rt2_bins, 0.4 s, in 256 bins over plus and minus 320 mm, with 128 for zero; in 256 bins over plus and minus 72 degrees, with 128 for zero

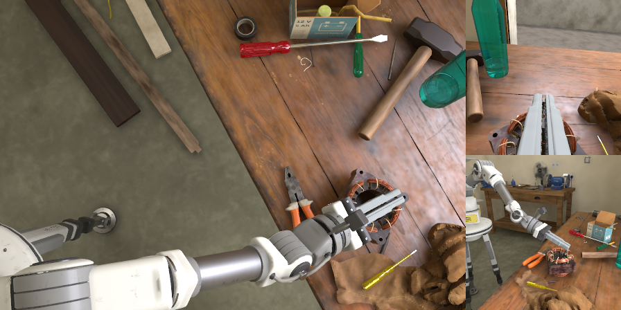R 440 -726 885, 63 -69 -37, -74 -67 0, 3. Camera 311 -466 1693, 14 5 -99, 30 -96 0

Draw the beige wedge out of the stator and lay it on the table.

0 128 128 135 128 128 128 255
